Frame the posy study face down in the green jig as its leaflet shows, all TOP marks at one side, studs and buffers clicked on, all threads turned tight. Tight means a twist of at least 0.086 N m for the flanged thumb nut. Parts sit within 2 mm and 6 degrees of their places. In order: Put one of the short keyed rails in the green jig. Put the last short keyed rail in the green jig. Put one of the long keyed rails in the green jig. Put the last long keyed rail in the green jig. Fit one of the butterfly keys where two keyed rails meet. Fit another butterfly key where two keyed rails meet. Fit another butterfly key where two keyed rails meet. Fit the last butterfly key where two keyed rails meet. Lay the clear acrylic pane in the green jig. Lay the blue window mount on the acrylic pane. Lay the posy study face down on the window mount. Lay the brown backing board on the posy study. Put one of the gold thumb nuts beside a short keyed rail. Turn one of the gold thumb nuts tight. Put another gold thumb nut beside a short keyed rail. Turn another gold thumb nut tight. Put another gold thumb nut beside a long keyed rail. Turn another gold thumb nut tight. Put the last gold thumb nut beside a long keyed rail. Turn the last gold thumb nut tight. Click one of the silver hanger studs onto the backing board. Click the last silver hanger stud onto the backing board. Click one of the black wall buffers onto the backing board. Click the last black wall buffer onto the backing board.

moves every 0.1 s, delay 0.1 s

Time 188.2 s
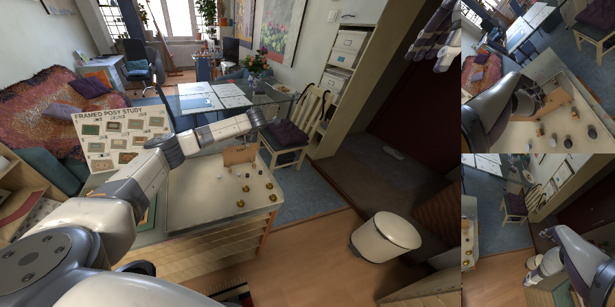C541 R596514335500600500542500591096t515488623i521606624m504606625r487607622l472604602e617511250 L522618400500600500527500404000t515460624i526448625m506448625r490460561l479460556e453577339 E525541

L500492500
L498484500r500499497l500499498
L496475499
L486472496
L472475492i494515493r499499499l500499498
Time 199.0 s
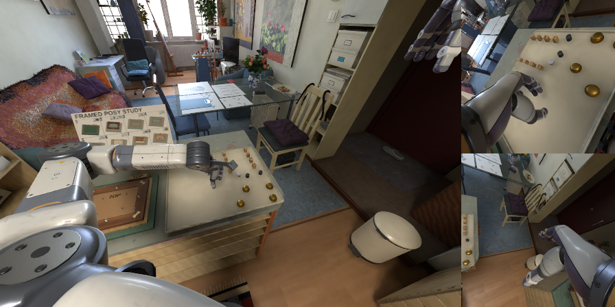C541 R596514335500600500542500591096t515488623i521606624m504606625r487607622l472604602e617511250 L492628350497599489473488405036t515479624i524428625m507428625r490460566l478461559e403573323 E525541

L549509472507507497500
L534514481505505498500e531518510
L519518489503503499500
L507516496
L501511498
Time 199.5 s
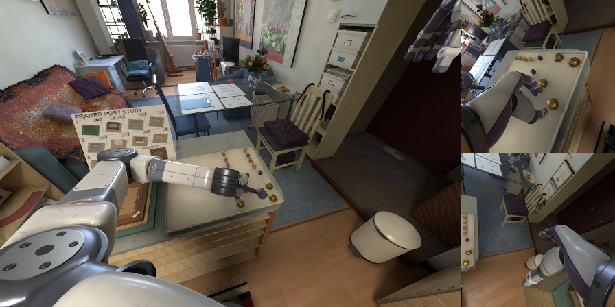C541 R596515335500600500542500591096t515488623i521606624m504606625r487607622l472604602e617511250 L513634338500600500462500407036t515479624i524428625m507428625r490460566l478461559e421584330 E525541

L499506500
hold
hold
hold
hold
L500504500
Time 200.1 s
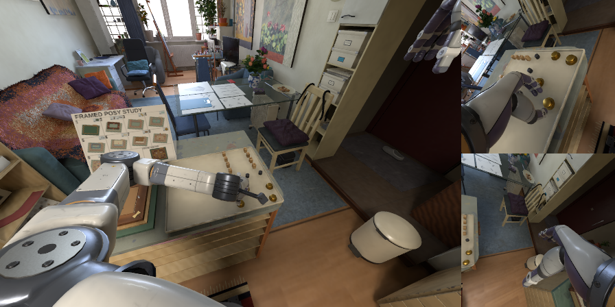C541 R596515335500600500542500591096t515488623i521606624m504606625r487607622l472604602e617511250 L513637338500600500462500407036t515479624i524428625m507428625r490460566l478461559e421586330 E525541

L501508500
L501514499
L501516500t500494500i500504500m500505500
L500515500
L500509500i500504500m500505500
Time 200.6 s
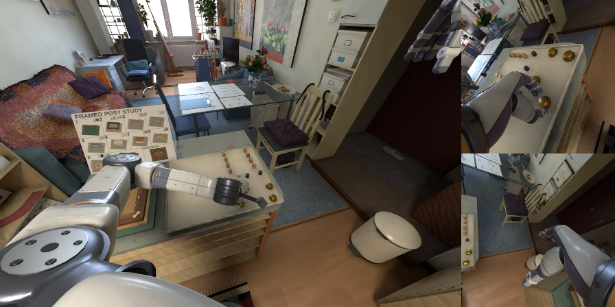C541 R596515335500600500542500591096t515488623i521606624m504606625r487607622l472604602e617511250 L514642338500600500462500407034t515478624i524428625m507429625r490460566l478461559e422588329 E525541

L500504500t500496500i500504500m500505500
L500502500t500496500i500504500m500505500
Lt500496500i500504500m500505500
Lt500501500i500504500m500506500
Li500504501m500501500
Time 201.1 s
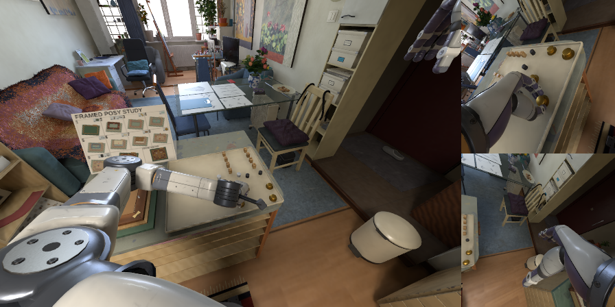C541 R596515335500600500542500591096t515488623i521606624m504606625r487607622l472604602e617511250 L514644338500600500462500407019t515471625i524436625m507437626r490460566l478461559e422589328 E525541

Li500504500
Li500506500
Lt500495499i499503499m499504499
Lt500490498i499504498m499506498r500500498l501500498
Lt500491498i499502498m500504498r500500497
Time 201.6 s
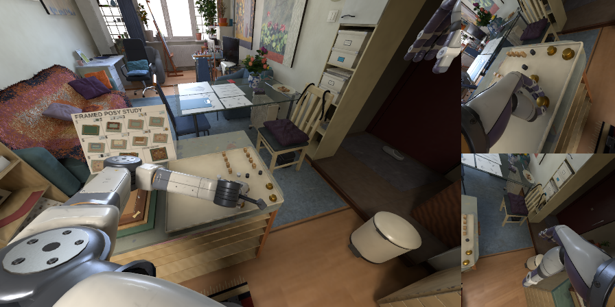C541 R596515335500600500542500591096t515488623i521606624m504606625r487607622l472604602e617511250 L514644338500600500462500407018t515473624i524440626m506439625r490460566l478461559e422589328 E525541

Lt501491498i499503499m500503499l501499497
Lt501490498i499504499m500504499r500500497
Li499505499r500500497l501499498
L500495500m500505498r500500497l500500498
L500488500r500500497l500500498
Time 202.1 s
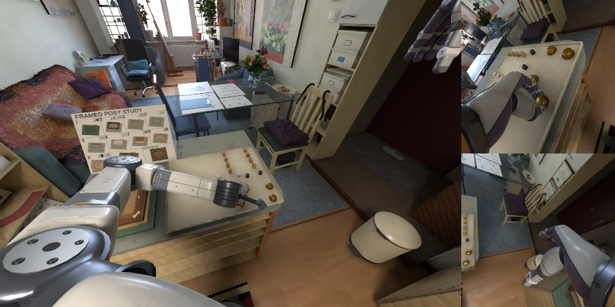C541 R596515335500600500542500591096t515488623i521606624m504606625r487607622l472604602e617511250 L514644338500600500462500407017t515471624i523439625m506440626r490460561l479460555e422589328 E525541

L500477500l500500498
L500466500t500490497r500499497l500499498e501485507
L500464500t500488497i499506498m500506498l500499498e501483508
L500470500t500487496i499507498m500506497e502485507
L500482500t501486496m499507497r499499499l500499499
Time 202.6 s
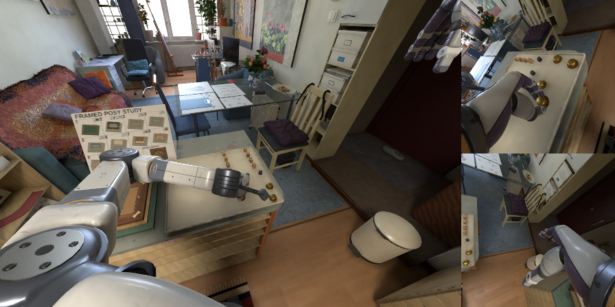C541 R596515335500600500542500591096t515488623i521606624m504606625r487607622l472604602e617511250 L514630338500600500462500407016t515471624i523439625m507440625r490459557l478459552e422584331 E525541

Ll500499499
Lr500499499
Lm500507497r500499499
hold
B500500501
B500500508
B500500522
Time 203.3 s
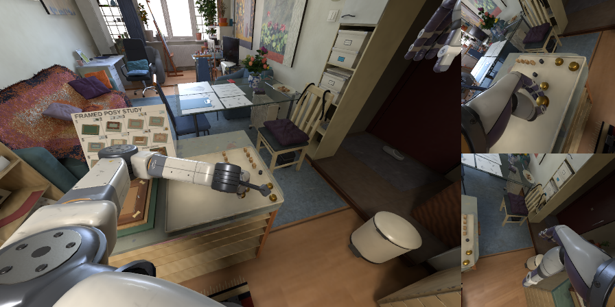C541 R596514335500600500542500591096t515488623i521606624m504606625r487607622l472604602e617511250 L514627338500600500462500407016t515471624i524439626m506440625r490458556l478458551e422581332 E525541

B500500538
B500500551
B500500560
B500500567
B500500570
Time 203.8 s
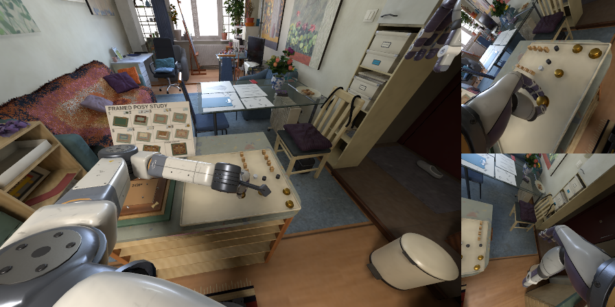C541 R596514335500600500542500591096t515488623i521606624m504606625r487607622l472604602e617511249 L514627338500600500462500407016t515471624i524439626m506440625r490458556l478458551e422581331 E525541

B500500568
B500500562
B500500553
L501499499 B500500541
B500500527
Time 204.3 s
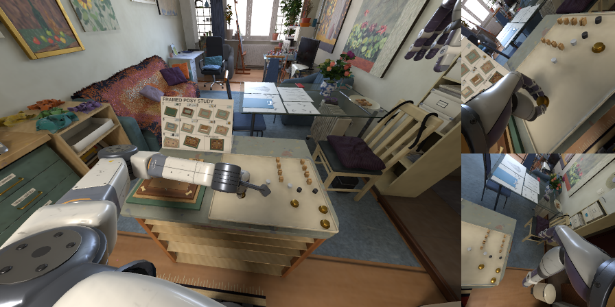C541 R596514335500600500542500591096t515488623i521606624m504606625r487607622l472604602e617511249 L514627338500600500462500407016t515471624i524439626m506440625r490458556l478458551e422581331 E525541

B500500512
Lt500486496r500499500
hold
hold
hold
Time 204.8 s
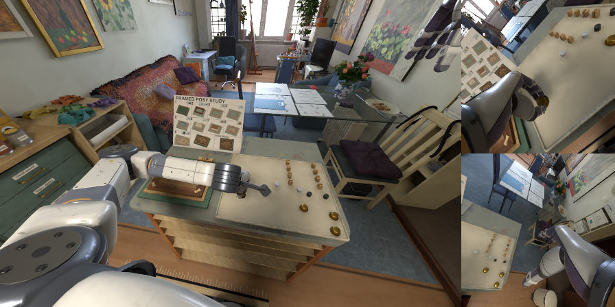C541 R596514335500600500542500591096t515488623i521606624m504606625r487607622l472604602e617511250 L514627338500600500462500407016t515471624i524439626m506440625r490457556l478458551e422581332 E525541

hold
L496499507500499500500
L491499516500497500500
L482498531500494500500
L474497543500492500500
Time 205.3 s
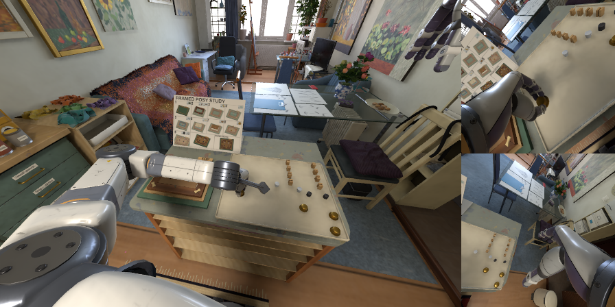C541 R596514335500600500542500591096t515488623i521606624m504606625r487607622l472604602e617511250 L512627340500600500464500407016t515471624i524439626m506440625r490457556l478458551e420581331 E525541

L468496552500490500500
L465496556500488500500t499491498i500505498m500505498e476486491
L462496556500485500500t499490497e480487492
L460495552500482500500t500489497i499506498m500506497e484490493
L455495548501478500500t501489497i499504499m500505498e488492494
